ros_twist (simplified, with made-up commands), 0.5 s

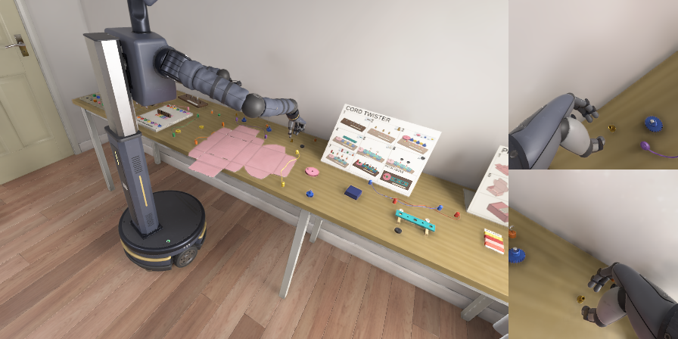R 620 -459 54, 0 0 -100, 100 4 0, 35, tips 15 21 125, 24 71 126, 6 71 125, -10 40 67, -22 39 60. L 597 -1 81, 0 0 -100, -98 -19 1, 35, tips 15 -21 125, 24 -71 126, 6 -71 125, -10 -40 66, -22 -39 60. Base. Camera -493 -1157 723, 61 53 -59, 69 -72 8

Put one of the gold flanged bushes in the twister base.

right_twist: {linear: {x: 0.002, y: 0.000, z: -0.020}, angular: {x: 0.00, y: 0.00, z: 0.00}}
right_gripper: {position: 0.029}
right_thumb: {thumb_x: 0.000, thumb_y: 0.012, thumb_z: -0.001}
right_index: {index_x: 0.000, index_y: -0.005, index_z: 0.000}
right_middle: {middle_x: 0.000, middle_y: -0.007, middle_z: 0.000}
right_ring: {ring_x: 0.000, ring_y: 0.000, ring_z: -0.003}
right_little: {little_x: 0.001, little_y: 0.000, little_z: -0.002}
left_twist: {linear: {x: 0.010, y: -0.011, z: -0.063}, angular: {x: 0.00, y: 0.00, z: 0.03}}
left_gripper: {position: 0.030}
left_thumb: {thumb_x: 0.000, thumb_y: -0.009, thumb_z: 0.000}
left_index: {index_x: 0.000, index_y: 0.002, index_z: 0.000}
left_middle: {middle_x: 0.000, middle_y: 0.004, middle_z: 0.000}
left_ring: {ring_x: 0.000, ring_y: 0.000, ring_z: -0.002}
left_little: {little_x: 0.001, little_y: 0.000, little_z: 0.000}
cmd_vel: {linear: {x: 0.000, y: 0.000}, angular: {z: 0.000}}
